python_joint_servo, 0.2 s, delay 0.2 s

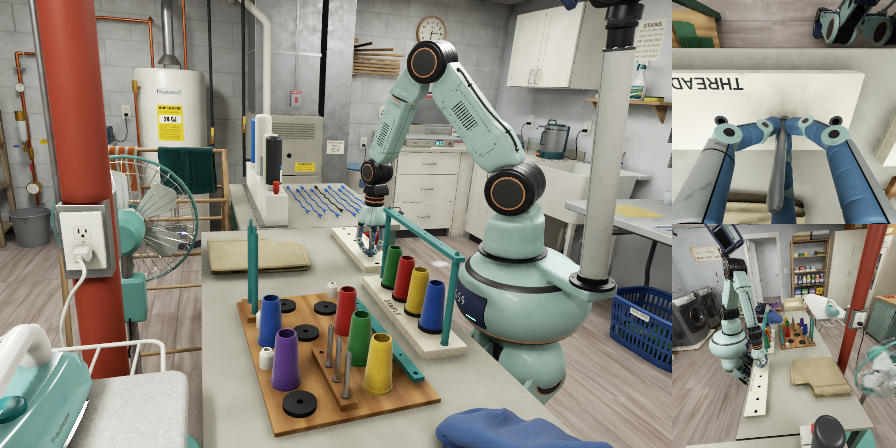R joints 52 29 125 18 22 -130, 218 -316 42, 0 0 -100, 48 88 0, 4, tips 0 -11 146, 8 5 146, -9 5 146. Torso joints 270. Base. Camera 683 919 525, -26 -92 -29, -97 25 5
arm.servo_j([0.910, 0.511, 2.180, 0.310, 0.380, -2.269])
arm.gripper.move(0.004)
arm.move_thumb(0.000, -0.011, 0.146)
arm.move_index(0.008, 0.005, 0.146)
arm.move_middle(-0.009, 0.005, 0.146)
torso.move(0.270)
base.move(0.000, 0.000, 0.000)

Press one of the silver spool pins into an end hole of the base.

arm.servo_j([0.907, 0.536, 2.175, 0.324, 0.364, -2.281])
arm.gripper.move(0.000)
arm.move_thumb(0.000, -0.003, 0.142)
arm.move_index(-0.003, -0.002, 0.140)
arm.move_middle(0.003, -0.002, 0.140)
